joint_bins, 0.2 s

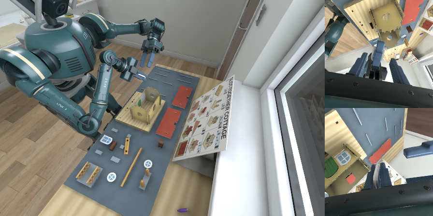R joints 51 4 -54 123 27 -99 93, 412 87 189, 57 48 -67, 6 79 62, 9. L joints 71 59 -53 115 118 -73 -70, 401 125 243, 0 -75 -67, 83 -37 41, 54. Torso joints 296. Base. Camera 707 -468 679, -20 62 -76, 93 37 5

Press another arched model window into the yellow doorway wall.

128 128 128 128 128 128 128 17 124 121 123 131 119 135 132 126 128 128 128 128
